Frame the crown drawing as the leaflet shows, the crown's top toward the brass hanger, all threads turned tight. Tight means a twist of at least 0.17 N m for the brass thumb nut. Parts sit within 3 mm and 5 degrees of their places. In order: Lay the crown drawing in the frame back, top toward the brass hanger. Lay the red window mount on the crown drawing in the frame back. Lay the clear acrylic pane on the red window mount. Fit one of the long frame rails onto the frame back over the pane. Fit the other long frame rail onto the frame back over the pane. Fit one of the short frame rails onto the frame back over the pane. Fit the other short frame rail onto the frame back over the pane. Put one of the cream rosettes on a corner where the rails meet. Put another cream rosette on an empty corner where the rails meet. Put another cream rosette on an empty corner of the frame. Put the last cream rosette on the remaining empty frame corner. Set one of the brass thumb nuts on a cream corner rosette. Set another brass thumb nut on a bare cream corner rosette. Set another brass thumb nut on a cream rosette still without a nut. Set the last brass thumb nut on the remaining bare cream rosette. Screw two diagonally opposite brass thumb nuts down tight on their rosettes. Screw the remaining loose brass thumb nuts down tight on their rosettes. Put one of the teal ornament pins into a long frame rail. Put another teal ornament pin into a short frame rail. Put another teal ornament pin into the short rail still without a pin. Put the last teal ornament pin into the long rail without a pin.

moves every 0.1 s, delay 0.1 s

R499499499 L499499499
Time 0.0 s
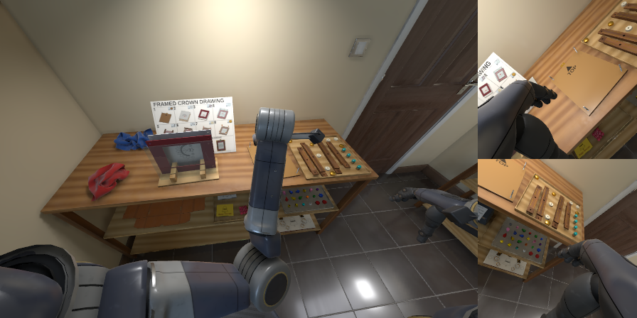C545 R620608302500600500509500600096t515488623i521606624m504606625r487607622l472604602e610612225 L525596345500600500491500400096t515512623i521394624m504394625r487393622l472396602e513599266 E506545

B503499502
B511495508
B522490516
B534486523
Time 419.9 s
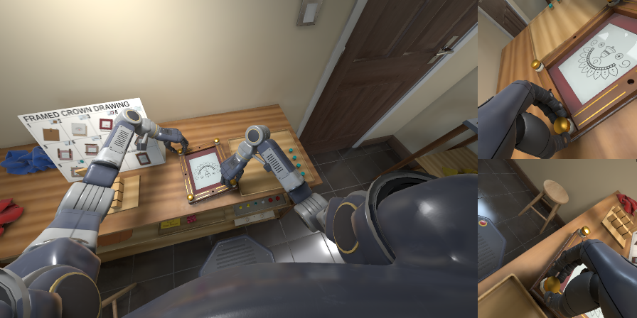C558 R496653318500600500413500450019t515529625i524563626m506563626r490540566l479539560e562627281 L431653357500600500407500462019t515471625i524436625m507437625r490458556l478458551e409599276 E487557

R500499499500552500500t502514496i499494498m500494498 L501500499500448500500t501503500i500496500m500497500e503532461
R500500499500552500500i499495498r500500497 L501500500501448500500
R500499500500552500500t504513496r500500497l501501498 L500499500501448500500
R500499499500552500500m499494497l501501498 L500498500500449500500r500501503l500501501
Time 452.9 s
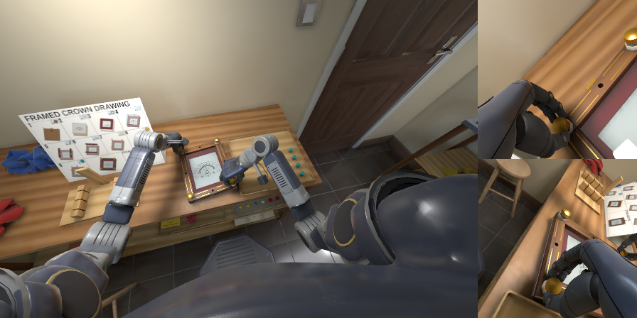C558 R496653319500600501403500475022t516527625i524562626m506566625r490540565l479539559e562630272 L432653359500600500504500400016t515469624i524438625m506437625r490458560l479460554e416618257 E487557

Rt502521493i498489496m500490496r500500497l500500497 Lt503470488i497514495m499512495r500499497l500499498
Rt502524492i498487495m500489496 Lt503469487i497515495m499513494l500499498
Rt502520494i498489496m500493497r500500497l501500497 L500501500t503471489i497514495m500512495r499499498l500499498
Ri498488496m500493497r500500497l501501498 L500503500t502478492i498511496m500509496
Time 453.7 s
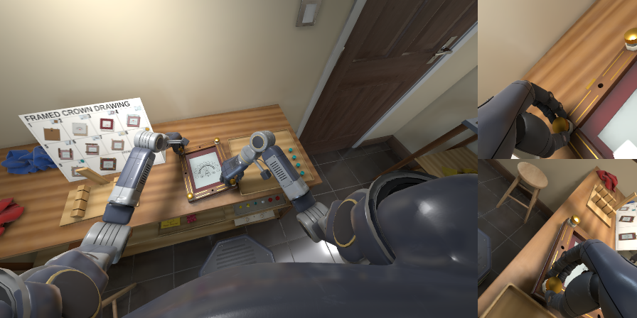C558 R496654319500600501406500465016t515530624i524561626m506562624r490540560l479540555e563629275 L432654359501600501504501400016t515469625i524438625m506438625r490457556l478458551e416618258 E487557

Rt503527490i498485494m499490496r500501497l500501498
Rt503528489i497484494m499489496l500501498 Lm499513494
R501502500500501500500i497484494 L500503499499501500500
R501502500500508500500r499501499l500501499 L500502499500508500500
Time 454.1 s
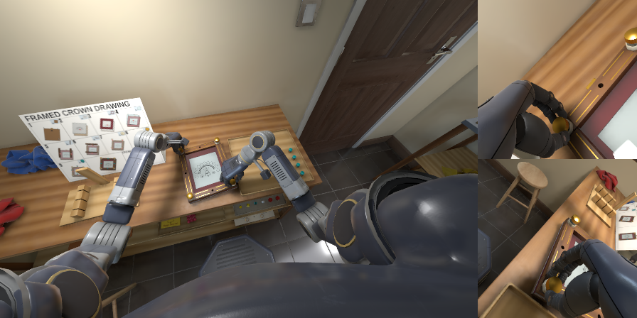C558 R496654319500600500406500466016t515531624i524561625m505561624r491541557l479541552e563629276 L431654359500600501504501400015t515468624i525438625m506438625r490457556l478458551e416618258 E487557

R500502500500517500500 L500502499500517500500
R500502500500522500500 L500502499500522500500
R500502500500523500500m500489495r500502499 L501502499500523500500
R500502500500516500500 L501502500500516500500
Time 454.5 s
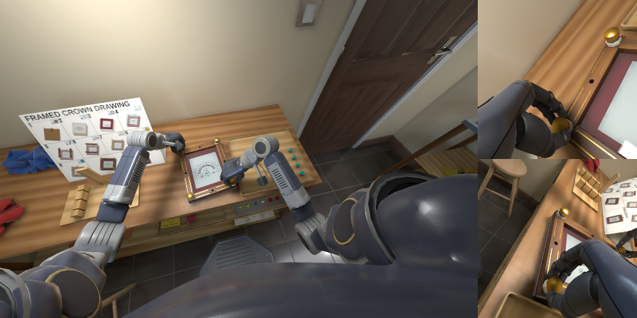C558 R496654319499600500401499489015t512531624i524560625m505562625r490542557l478542551e560631268 L431654359501600501480501402015t517468624i525438625m505438624r490457556l478458551e413617258 E487557

R500502501500507500500 L501502500500507500500t499470488i497515495
Rt510528489i497487494m500487494
hold
L501502500499501500500t497470487
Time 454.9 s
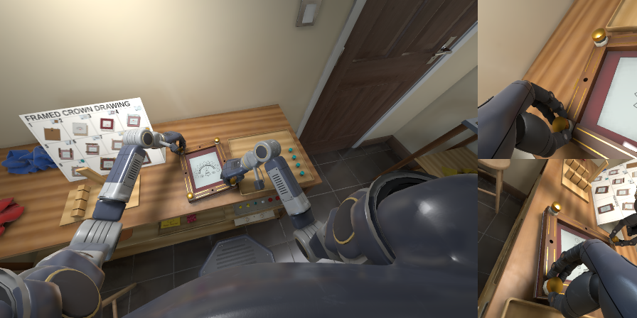C558 R496654319499600500400499499015t510531624i524559625m506563624r490543556l478542551e558631263 L431654359501600501470501405014t518468624i525438625m505438624r490457556l478458551e412615259 E487557

R501502501500506500500t511528489i497486495 L501502500499506500500e495495503
R501502501500511500500 L501502500500511500500
R500502501500510499500 L501502499500509500500
Rt513528489
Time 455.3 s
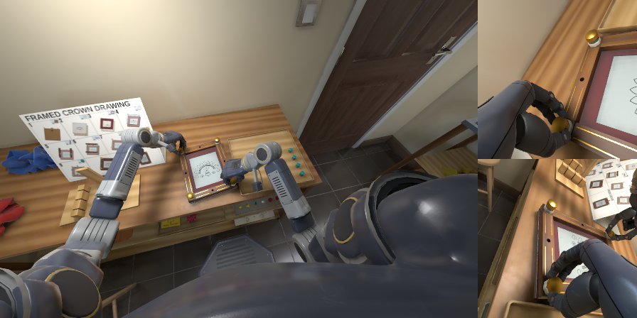C558 R496654319499600500400499506015t510531624i525559625m506563624r490543556l478542551e557632260 L431654359501600500463501407014t517468624i525439625m504438624r490457556l478458551e410614260 E487557

Lt497471487
hold
hold
Rt514529488
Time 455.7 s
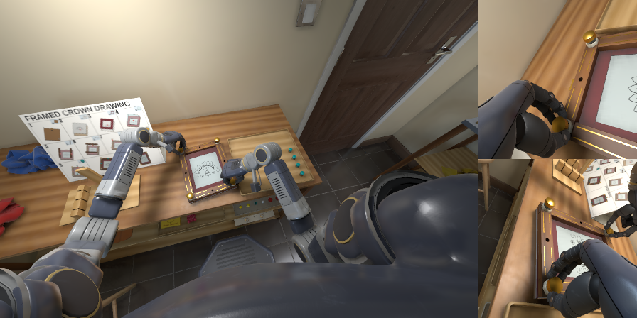C558 R496654319500600500400500510015t511531624i525559625m506563624r490543556l478542551e557632259 L431654359501600500460501408014t516468624i525439625m504438624r490457556l478458551e410613260 E487557

hold
R501502500500503500500 L501502500500503501500
R501502500500511500500 L501502500500511501500
R501502500500518500500 L501502499500517500500t497471487m501513494
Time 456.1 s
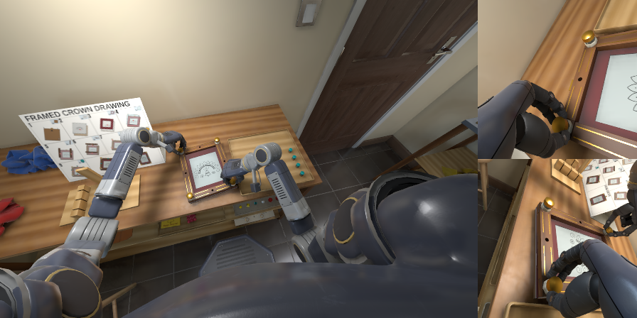C558 R496654319500600500401500511015t513531624i525560625m506563624r490543556l478542551e557632259 L431654359500600501459501409014t516468624i525439625m504438624r490457556l478458551e410613260 E487557

R501502500500514500500 L501502499500513500500
Rt514529488
R502501502t503525490m499486494 Lt495471488i496515494
Rt492514494i498490496m500488496
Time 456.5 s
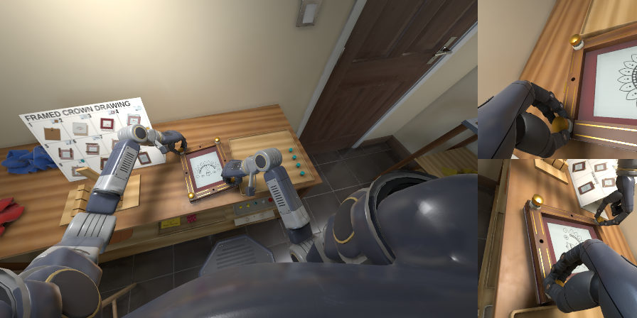C558 R496654319499600500404499527000t528547619i523555624m506560623r490543556l478542551e554632252 L432654359500600501445501417014t516467624i525439626m505437624r490457556l478458551e409611263 E487557

hold
Ri498490496m500489496
R503499501t492508497i498490497 L499502500
R503492501t491505499i499491498m499491497
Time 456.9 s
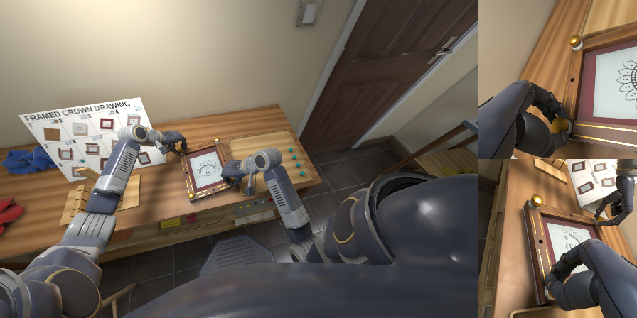C558 R495654319499600500404499527000t527549618i523555624m507560624r490543556l478542551e554632253 L432654359500600501445501417015t514468624i524439625m505437625r490457556l478458551e409611262 E487557

R504486500t492503499i499492497m499492497
R504486500500499500500t493495502i500498498m500497498r500499502l500500501
R503491500500496500500t491483504i500509500m500507500r500498506l500499503
R501495500500492500500t490475505i501516500m501516502r500499506l501498507
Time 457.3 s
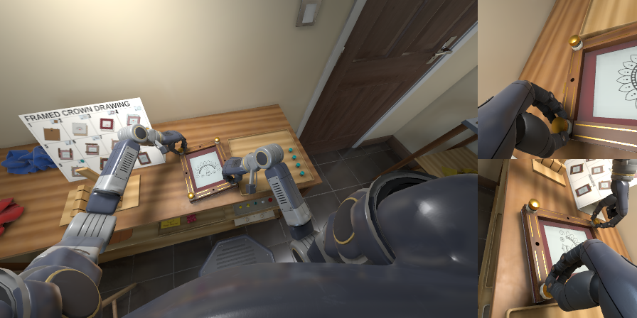C558 R496649319500600500403500526000t524546620i523556625m506555622r490543557l478542552e555632256 L432654359500600501445501417015t514468624i524439625m505437625r490457556l478458551e409611262 E487557

R500497500500488500500r500499504l500498504
R500498499500484500500m500508501r500500502
R500498499500482500500t499495500r500500502l500500502
R500498500500482500500t500498500r500500502
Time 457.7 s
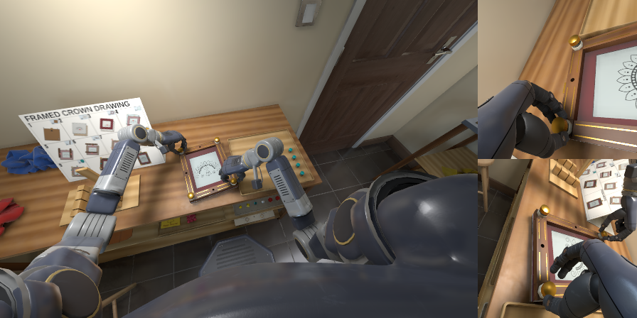C558 R496648319500600500400500506033t515523624i524571625m507571625r490541562l478539556e558631262 L432654359500600501445501417015t514468624i524439625m505437625r490457556l478458551e408611262 E487557

R500498500500482500500r500500502e512494526
R500498500500482500500r500500502l501500501
R501498500500482500500r500499501
R501498499500481500500r500499501l500500501
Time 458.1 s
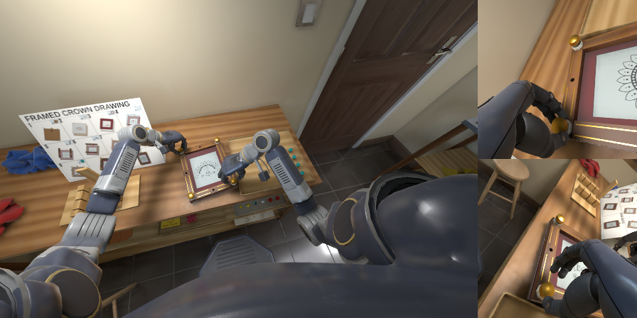C558 R496647320500600501402500479035t515522624i524572625m506572625r490541565l479539559e562629273 L432654359500600501445501417015t514468624i524439625m505437625r490457556l478458551e408611262 E487557

R500498500500482500500r500499501 Lt499470488
R500498500500482500500
R500498500500482500500
R500499499499483500500
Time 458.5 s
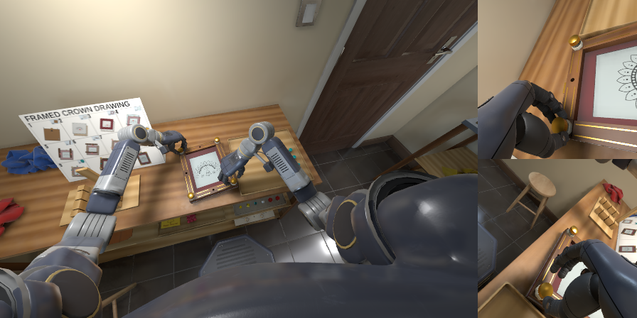C558 R496646319500600501412500452035t515522624i524572625m506572625r490540566l478539559e564626283 L432654359500600501445501417015t514468624i524439625m505437625r490457556l478458551e408611262 E487557

R500499499499485500500
R500498500500487500500
R500499500500490500500
R501500499500494500500
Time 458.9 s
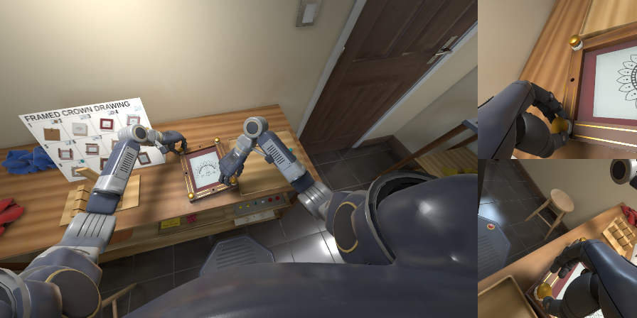C558 R496646319500600500425500434035t515522624i524572625m506572625r490540566l478539559e564623290 L432654359500600501445501417015t514468624i524439625m505437625r490457556l478458551e408611262 E487557

R501499499500496500500
R500499499
hold
hold
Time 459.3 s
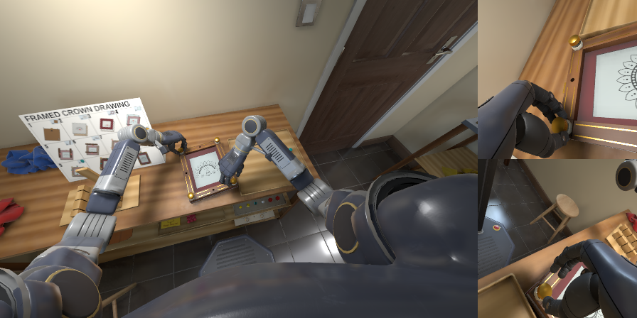C558 R496646319500600500428500431035t515522624i524572625m506572625r490540566l478539559e564622292 L432654359500600501445501417015t514468624i524439625m505437625r490457556l478458551e408611262 E487557

hold
hold
R499500500
hold
R499500500
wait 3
Re507495506
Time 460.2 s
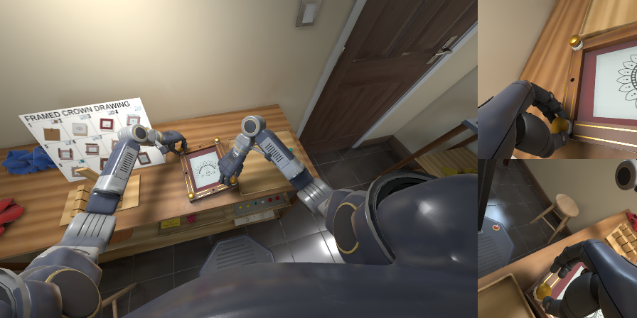C558 R496646319500600500428499431035t515522624i524572625m506572625r490540566l478539559e564622292 L432654359500600501445501417015t514468624i524439625m505437625r490457556l478458551e408611262 E487557

Re516489513
Re521484517
Re521481518
R500500500500500500500e521478518
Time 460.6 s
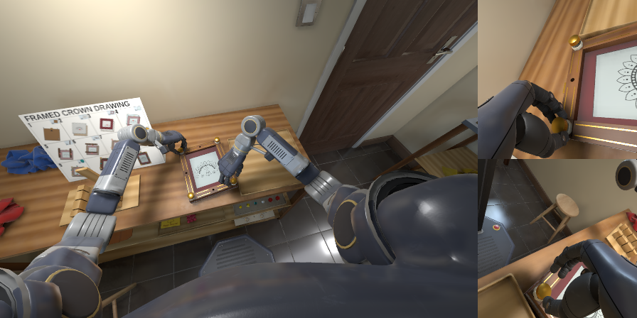C558 R496646319500600500428500431035t515522624i524572625m506572625r490540566l478539559e569617297 L432654359500600501445501417015t514468624i524439625m505437625r490457556l478458551e408611262 E487557

Re520476519
Re519474520 Lt500470488m501514494
Re517471520
Re515469519
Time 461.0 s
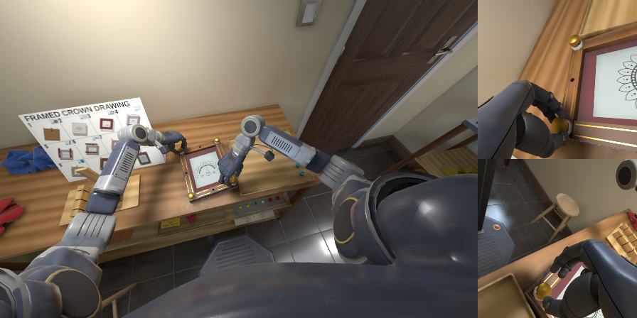C558 R496646320500600500428500431035t515522624i524572625m506572625r490540566l478539559e578607305 L432654359500600501445501417015t514468624i524439625m506437625r490457556l478458551e408611262 E487557

R500500499e512468519
Re509471516
Lt500469487m500513494
hold
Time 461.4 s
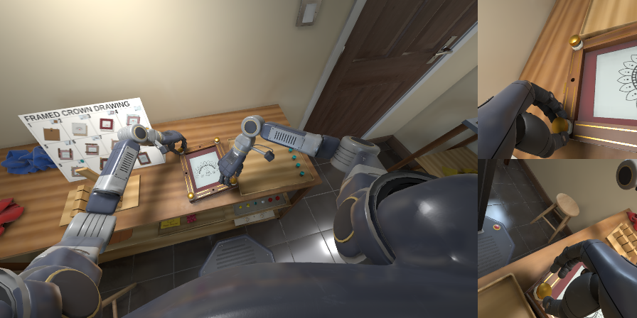C558 R496646319500600500428500431035t515522624i524572625m506572625r490540566l478539559e583594313 L432654359500600501445501417015t514469625i524439625m507437625r490457556l478458551e408611262 E487557

hold
hold
R502505501
R502511502
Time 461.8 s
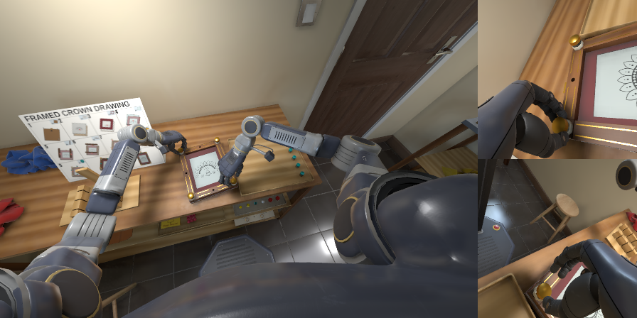C558 R496646319500600500428500431035t515522624i524572625m506572625r490540566l478539559e584593313 L432654359500600501445501417016t513468625i524439625m508437625r490457556l478458551e408611262 E487557

R501514501 Lt502470487
R501513500e498502500
R500510500
R500507500
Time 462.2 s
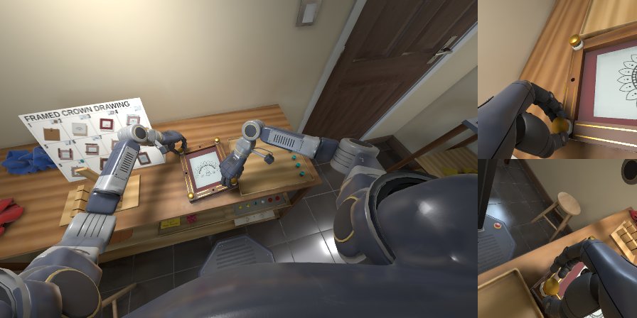C558 R496652320500600500428500431035t515522624i524572625m506572625r490540566l478539559e583595312 L432654359500600501445501417016t513468624i524439625m508437625r490457556l478458551e408611262 E487557

Lt503470487
hold
Rt500504500i500497500m500496500
Rt500505500i500496500m500495500 Lt504470488m498514494
hold
